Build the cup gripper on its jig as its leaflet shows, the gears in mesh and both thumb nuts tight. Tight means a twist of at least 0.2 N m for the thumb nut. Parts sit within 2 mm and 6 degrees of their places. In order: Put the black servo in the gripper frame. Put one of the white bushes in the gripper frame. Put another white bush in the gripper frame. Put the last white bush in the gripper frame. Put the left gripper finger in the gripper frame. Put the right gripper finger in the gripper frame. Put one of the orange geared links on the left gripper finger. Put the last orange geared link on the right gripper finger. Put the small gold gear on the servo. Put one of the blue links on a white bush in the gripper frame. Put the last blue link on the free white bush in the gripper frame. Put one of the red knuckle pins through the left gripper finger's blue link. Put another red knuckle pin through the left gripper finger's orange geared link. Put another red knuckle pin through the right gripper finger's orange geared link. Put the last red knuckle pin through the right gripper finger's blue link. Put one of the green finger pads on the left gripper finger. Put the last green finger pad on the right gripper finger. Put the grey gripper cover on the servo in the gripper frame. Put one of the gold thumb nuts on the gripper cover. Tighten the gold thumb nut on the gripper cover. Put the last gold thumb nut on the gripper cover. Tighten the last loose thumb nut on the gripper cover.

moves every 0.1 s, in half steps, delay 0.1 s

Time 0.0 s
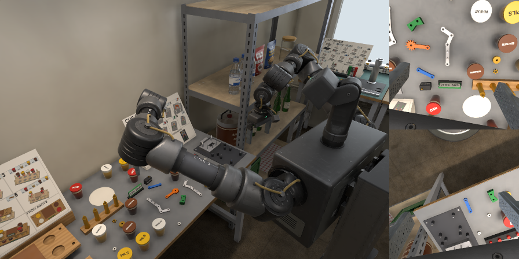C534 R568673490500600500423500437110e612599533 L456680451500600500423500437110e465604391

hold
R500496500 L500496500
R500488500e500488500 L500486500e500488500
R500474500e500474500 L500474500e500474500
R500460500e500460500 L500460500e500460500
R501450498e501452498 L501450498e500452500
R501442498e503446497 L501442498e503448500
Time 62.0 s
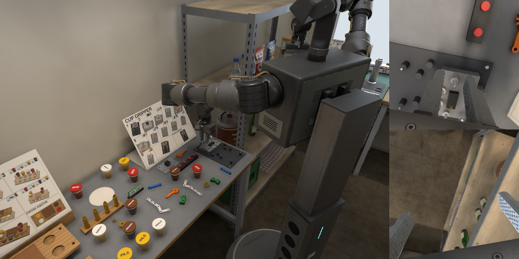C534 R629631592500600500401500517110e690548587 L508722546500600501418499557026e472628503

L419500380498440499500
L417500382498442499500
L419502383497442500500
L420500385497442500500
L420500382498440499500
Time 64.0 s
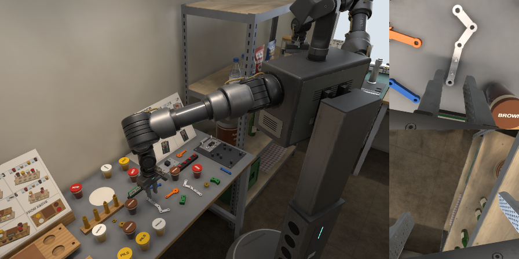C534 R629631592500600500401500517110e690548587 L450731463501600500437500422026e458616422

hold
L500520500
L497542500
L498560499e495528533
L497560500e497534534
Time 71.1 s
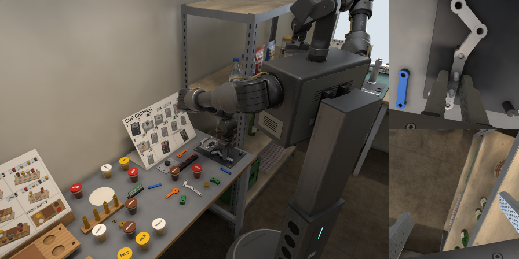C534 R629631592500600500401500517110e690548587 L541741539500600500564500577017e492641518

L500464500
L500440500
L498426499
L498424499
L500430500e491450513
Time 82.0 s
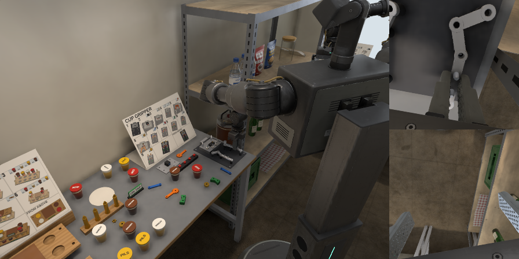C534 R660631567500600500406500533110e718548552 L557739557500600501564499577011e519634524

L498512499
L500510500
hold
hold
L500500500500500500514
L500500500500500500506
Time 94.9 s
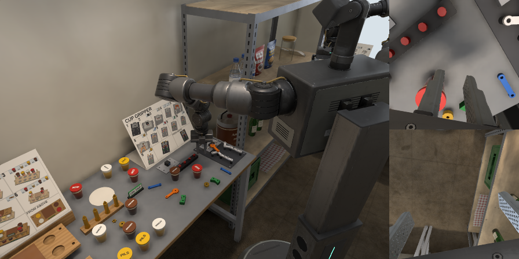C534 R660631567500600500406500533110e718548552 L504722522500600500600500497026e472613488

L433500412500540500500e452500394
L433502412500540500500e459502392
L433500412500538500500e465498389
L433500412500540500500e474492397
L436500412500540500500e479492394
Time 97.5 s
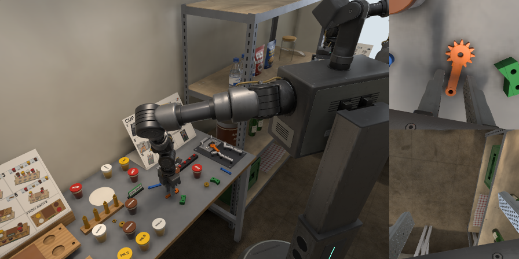C534 R659631567500600500406500533110e718548552 L468744477500600500570500429026e461622444

L500508500
L498504499
hold
hold
L500500500500500500474
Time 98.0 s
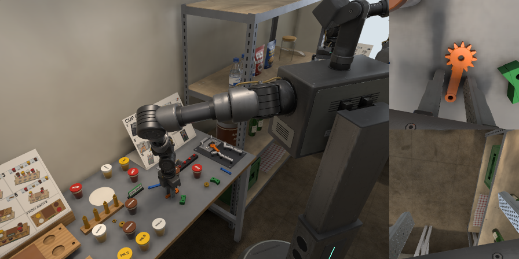C534 R659631567500600500406500533110e718548552 L468747477500600500570500429026e462624446

hold
hold
hold
hold
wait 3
L501476498
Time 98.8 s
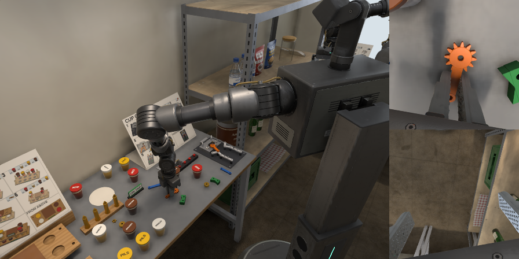C534 R659631567500600500406500533110e718548552 L468747477500600500570500429011e462624446

L501448498
L502412501500496500500
L506394508501490498500
L528404538500470500500
L554430572500450500500e497482540
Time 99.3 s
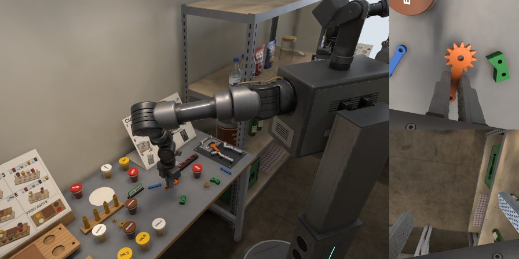C534 R659631566500600500406500533110e718548552 L469730477500600501573501432011e460615438

L574460600498436499500
L581480608498434499500
L584492611498434499500
L584496611500432500500
L583498608500432500500
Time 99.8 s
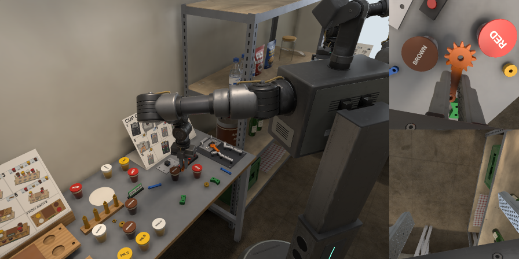C534 R659631567500600500406500533110e718548552 L489722504500600500599500484011e462617461

L583500608500432500500e544522629
L585500609500432500500
L585500612500432500500
L584500611500434500500
L584500611502432501500
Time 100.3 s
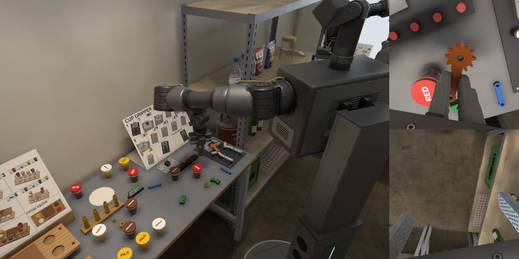C534 R659631567500600500406500533110e718548552 L509722531500600500592500539011e475623490

L583500608502432501500
L582500607500434500500
L583506608500432500500
L579514604500434500500
L568530589502440501500
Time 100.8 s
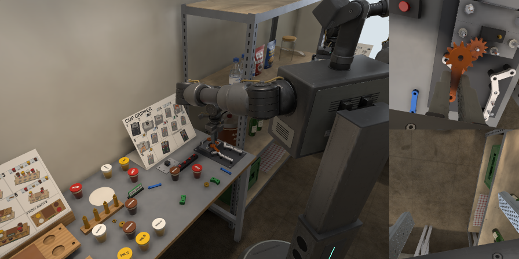C534 R659631567500600500406500533110e718548552 L527723554500600500561500579011e491627509

L553540570502450501500
L531546541502466501500
L512544516502482501500
L499528502
L498512499
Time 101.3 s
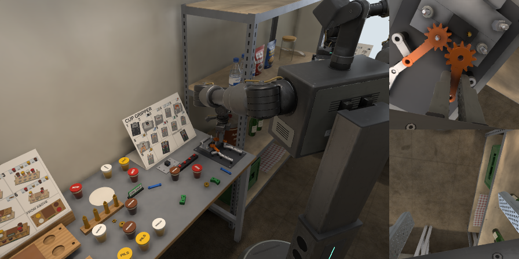C534 R660631567500600500406500533110e718548552 L537733566500600500533500594011e511636520

hold
hold
hold
L500500500
L500502500
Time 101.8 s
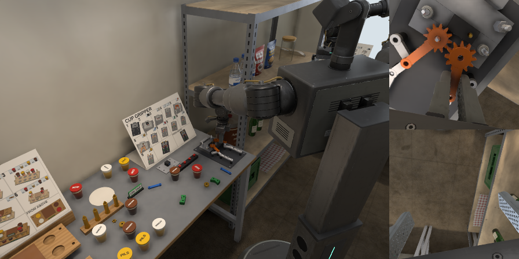C534 R660631567500600500406500533110e718548552 L537733566499600500533500594011e510636520

L500504500500498500500
L500508500
L500510500
L500512500
L500512500
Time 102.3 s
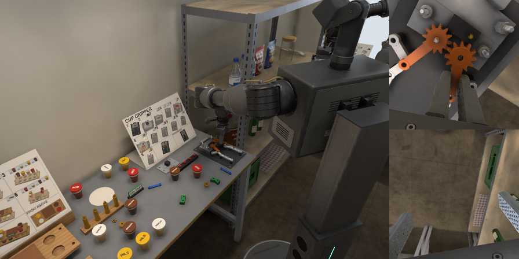C534 R659631567500600500406500533110e718548552 L536735567499600500532500595011e511637520

L500512500
L500510500
L500510500
L500510500
L500510500
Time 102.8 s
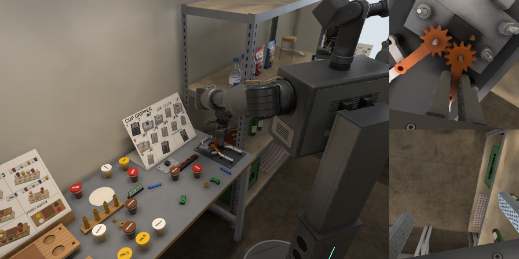C534 R659631567500600500406500533110e718548552 L536738567500600500532500595011e512639519

L500508500
hold
hold
L500502500500500500515
L500502500500500500506
hold
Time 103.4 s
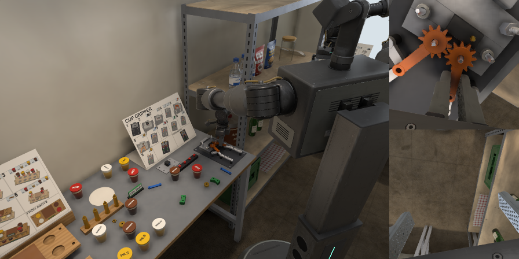C534 R659631566500600500406500533110e718548552 L536739567500600500532500595011e513640519

hold
hold
L501500498
L501496498
L500476500
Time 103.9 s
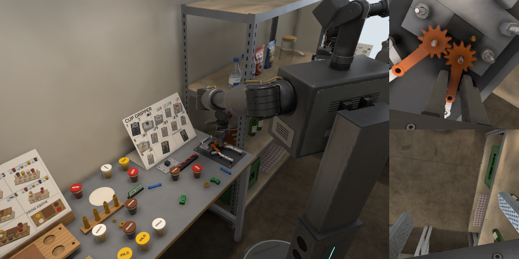C534 R659631567500600500406500533110e718548552 L537739566500600500533500595017e513640519

L497452497500498500517e476464503
L480428483500480500500e447456488
L461418460500460500500
L433434433500442500500e399462443
L415462412498434499500e396470427
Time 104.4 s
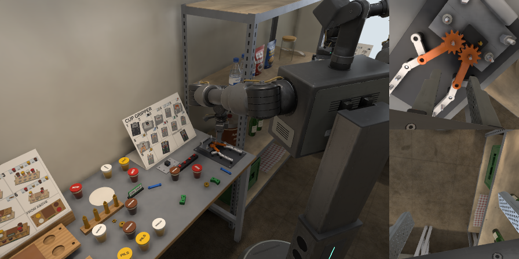C534 R660631567500600500406500533110e718548552 L532725562499600501516499599034e504633517

L403484398498428499500
L401494397498428499500
L403500398498428499500
L403500398500428500500
L403502398500428500500
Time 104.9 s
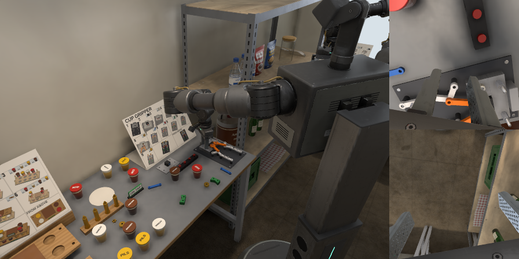C534 R659631567500600500406500533110e718548552 L509722538500600500458500591034e480629495

L403500398500428500500
L403500398498428499500
L403500398498430499500e456476387
L404500400500430500500e465472389
L404500400500430500500e473476386
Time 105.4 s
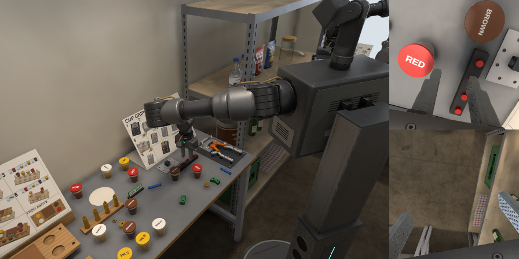C534 R659631567500600500406500533110e718548552 L483722511500600500411500545034e464625461

L404500400500428500500e480474389
L404500400500428500500
L403500401500430500500
L403500398500430500500
L404500400500430500500
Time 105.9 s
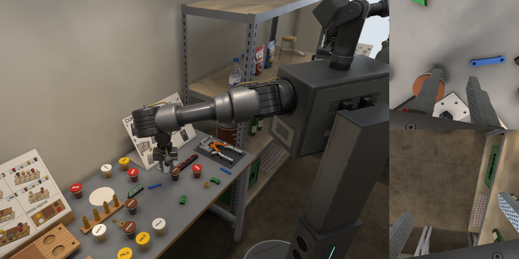C534 R659631566500600500406500533110e718548552 L462722489500600500400500493034e461620440

L403500398500428500500
L403500401504428501500
L402498403509428505500
L400498401511428509500
L400500401509428511500
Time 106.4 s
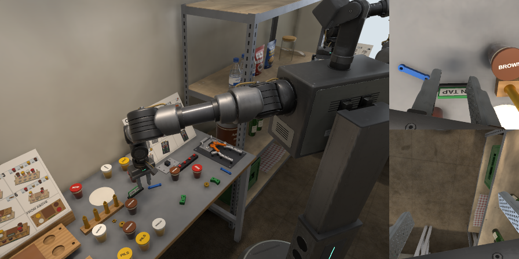C534 R659631567500600500406500533110e718548552 L438722465498600503422500437034e462612424

L400504401509430511500
L403510404508432512500
L414520413505438512500
L429530429504446511500
L456540456502462507500
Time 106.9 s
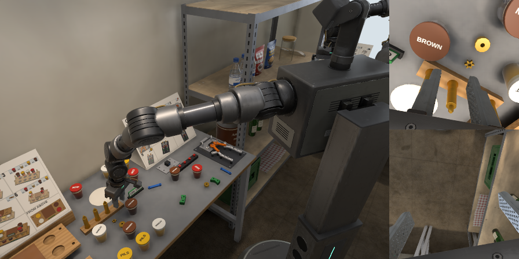C534 R659631566500600500406500533110e718548552 L416725442486599505469500405034e463609417

L480542480502478504500
L495528496
L500512500499496502500
hold
L502500501500500500500
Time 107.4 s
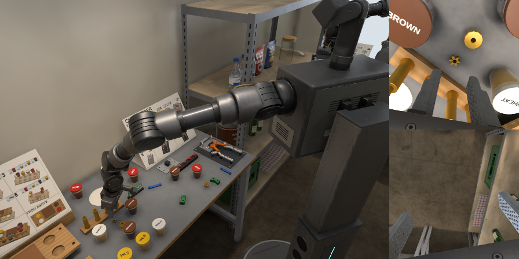C534 R659631567500600500406500533110e718548552 L411731438483598503483500401034e463616421

hold
hold
hold
L500520500
L497540500
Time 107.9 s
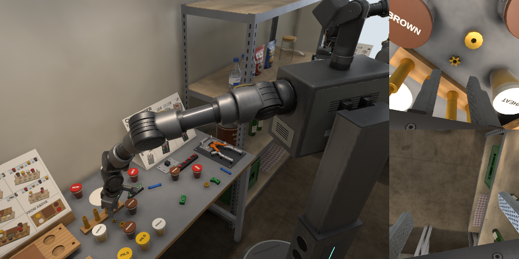C534 R659631567500600500406500533110e718548552 L411731438483598503483500401034e463616421

L497558500
L496560499e506554532
L498552499e506546529
L499536502
L500520500
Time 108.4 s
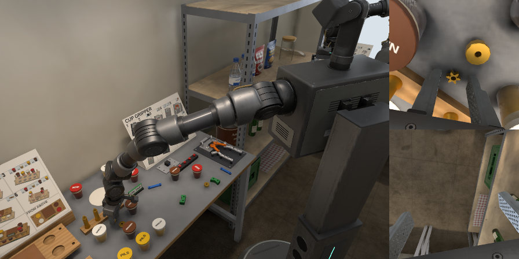C534 R659631567500600500406500533110e718548552 L410745438483599503483501401034e464628428

L501512498
hold
L500502500
hold
L500500500500500500476
hold
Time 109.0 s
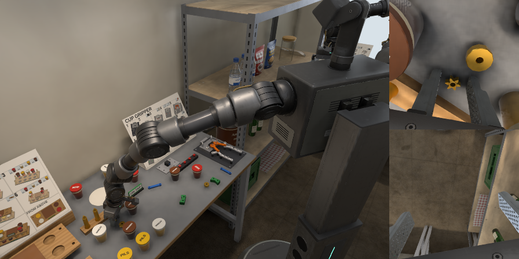C534 R659631567500600500406500533110e718548552 L411746438483598503483500401034e465630429

hold
hold
hold
hold
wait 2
L500476500
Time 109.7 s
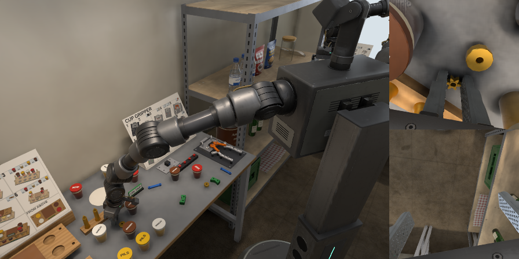C534 R659631567500600500406500533110e718548552 L411746438483598503483500401018e465630429

L502446501500502500500
L503410505500512500500
L515392519500526497500
L541402550498548493500
L570428581495566490500
